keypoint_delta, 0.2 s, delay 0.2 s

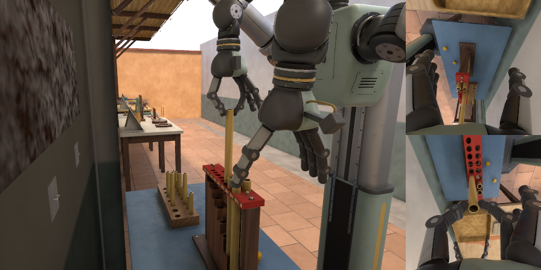R 69 72 695, 3 100 0, 95 -3 31, 15, tips 0 -18 144, 23 82 143, 0 15 146, -23 82 143. L 127 151 425, -4 99 16, -95 1 -30, 126, tips 0 76 145, 23 -74 147, 0 -74 147, -23 -74 147. Base. Camera 567, 0 20 98, 100 0 0

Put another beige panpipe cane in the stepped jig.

R499510500514500505486500496t500504498i500500500m500493498r500501500 L500500500 B500500500
